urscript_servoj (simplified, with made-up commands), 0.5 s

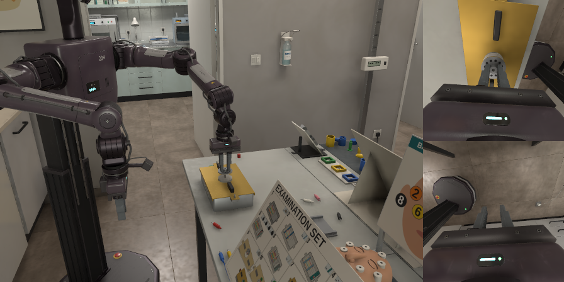R joints 105 64 -121 102 -72 3 -86, 455 -351 162, 0 0 -100, 54 -84 0, 28. L joints 88 11 -112 54 -70 11 80, 599 105 111, 0 -1 -100, -82 -57 1, 16. Torso joints 856. Base. Camera 1015 -1010 709, -36 85 -38, 93 38 -3
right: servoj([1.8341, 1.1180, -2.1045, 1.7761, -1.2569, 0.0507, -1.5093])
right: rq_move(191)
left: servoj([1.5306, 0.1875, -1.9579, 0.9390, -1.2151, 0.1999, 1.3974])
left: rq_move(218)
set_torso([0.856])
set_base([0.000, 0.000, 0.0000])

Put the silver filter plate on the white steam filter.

left: servoj([1.5232, 0.1725, -1.9645, 0.9201, -1.2160, 0.1985, 1.3956])
left: rq_move(255)
set_base([0.000, 0.000, -0.0004])
